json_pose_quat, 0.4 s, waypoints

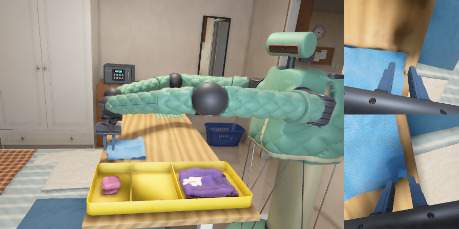R 965 -172 63, 0 0 -100, 100 -3 0, 28. L 962 40 62, 0 0 -100, 100 -3 0, 26. Base. Camera 862 1107 546, -17 -95 -28, -98 16 7
{"right": {"position": [0.965, -0.172, 0.063], "rotation": [0.000, -0.716, -0.698, 0.001], "gripper": 0.028}, "left": {"position": [0.962, 0.040, 0.062], "rotation": [0.001, 0.719, 0.695, -0.001], "gripper": 0.026}, "base": [0.000, 0.000, 0.000]}

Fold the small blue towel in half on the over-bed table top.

{"right": {"position": [0.974, -0.168, 0.023], "rotation": [-0.001, -0.716, -0.698, 0.001]}, "left": {"position": [0.972, 0.043, 0.025], "rotation": [0.001, 0.716, 0.698, -0.001]}}
